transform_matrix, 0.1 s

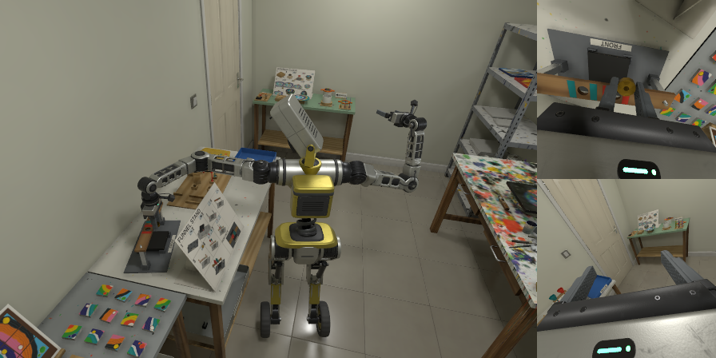R 361 -441 1326, 94 33 -9, 31 -94 -14, 110. L -100 691 964, 0 -1 -100, -100 4 0, 28. Base. Camera -1187 247 1929, 83 -4 -55, -3 -100 3
right matrix: 0.132 0.315 0.940 0.361 -0.098 -0.940 0.328 -0.441 0.986 -0.135 -0.093 1.326; gripper: 0.110
left matrix: -0.040 -0.999 0.000 -0.100 -0.999 0.040 -0.006 0.691 0.006 -0.001 -1.000 0.964; gripper: 0.028
base: 0.000 0.000 0.000

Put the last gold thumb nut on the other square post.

right matrix: 0.133 0.314 0.940 0.361 -0.097 -0.940 0.327 -0.441 0.986 -0.135 -0.094 1.326
left matrix: 0.262 -0.965 0.003 -0.153 -0.965 -0.262 0.003 0.715 -0.002 -0.004 -1.000 0.977; gripper: 0.018
